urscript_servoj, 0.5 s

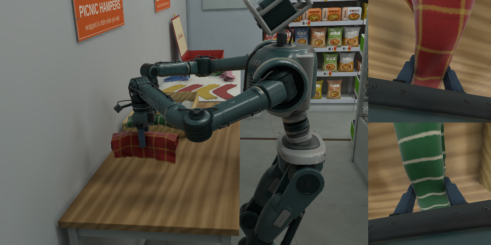R joints 82 14 -77 67 79 -96 51, 553 -57 161, 0 1 -100, 1 -100 -1, 54. L joints 71 35 -62 85 73 -105 44, 526 204 166, 0 0 -100, 1 -100 0, 49. Torso joints 420. Base. Camera 170 1493 706, 15 -93 -34, -99 -14 -4
servoj([1.4302, 0.2395, -1.3464, 1.1778, 1.3768, -1.6790, 0.8987]) # right
rq_move(129) # right
servoj([1.2473, 0.6108, -1.0767, 1.4875, 1.2707, -1.8406, 0.7754]) # left
rq_move(142) # left
set_torso([0.420])
set_base([0.000, 0.000, 0.0000])

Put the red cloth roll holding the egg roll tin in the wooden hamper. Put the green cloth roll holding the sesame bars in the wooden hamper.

servoj([1.4310, 0.2404, -1.3460, 1.1813, 1.3771, -1.6803, 0.9013]) # right
rq_move(138) # right
servoj([1.2477, 0.6122, -1.0757, 1.4907, 1.2717, -1.8419, 0.7771]) # left
rq_move(147) # left
set_base([0.001, -0.005, 0.0001])
